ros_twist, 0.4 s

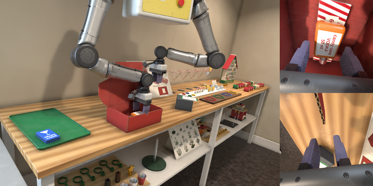R 103 -120 1053, 0 0 -100, 96 29 0, 30. L -22 39 917, 0 0 -100, 96 29 0, 64. Base. Camera -892 542 1281, 84 -47 -26, -46 -88 11

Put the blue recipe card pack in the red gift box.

right_twist: {linear: {x: 0.000, y: 0.000, z: 0.000}, angular: {x: 0.00, y: 0.00, z: 0.00}}
right_gripper: {position: 0.030}
left_twist: {linear: {x: -0.037, y: 0.115, z: 0.112}, angular: {x: 0.00, y: 0.00, z: 0.45}}
left_gripper: {position: 0.064}
cmd_vel: {linear: {x: 0.000, y: 0.000}, angular: {z: 0.000}}
